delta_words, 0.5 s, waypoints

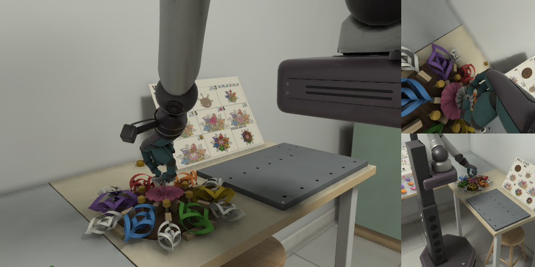R -92 270 688, 19 97 18, -67 0 74, 5, tips 18 32 107, 18 60 109, 6 45 63, -10 42 56, -22 42 51. Base. Camera 339, -1 24 97, 100 3 0

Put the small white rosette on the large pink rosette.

R down 11 tipaway 0 close 5t501508496i502491495m500500500r500500500l500500500 B500500500
